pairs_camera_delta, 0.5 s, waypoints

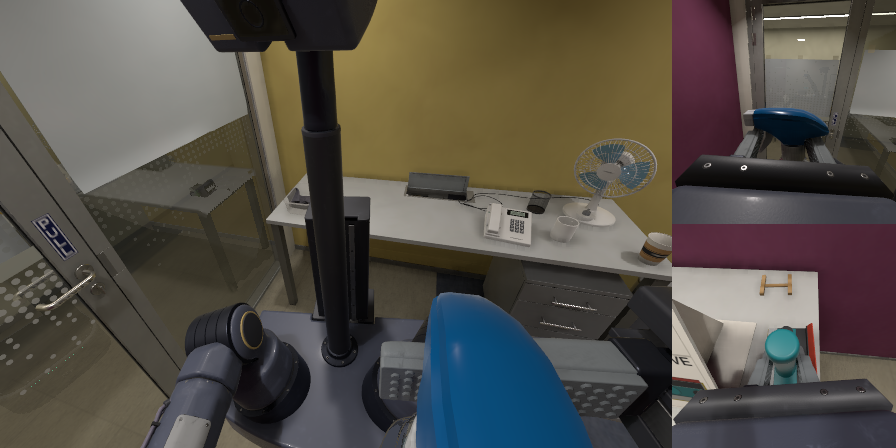R 5 800 117, -6 98 -18, -99 -4 12, 31. L 23 69 68, -99 -1 12, 11 -54 84, 55. Base. Camera 1607, -6 -81 -58

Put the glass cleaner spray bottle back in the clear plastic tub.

R: position x=+0 y=+5 z=+4 rotation rx=+0.7 ry=+0.1 rz=-0.2 grip=+21 | L: position x=+0 y=+1 z=-1 rotation rx=+0.1 ry=+0.0 rz=+0.0 grip=-2 | base forward=+0 left=+0 turn_left=+0.0
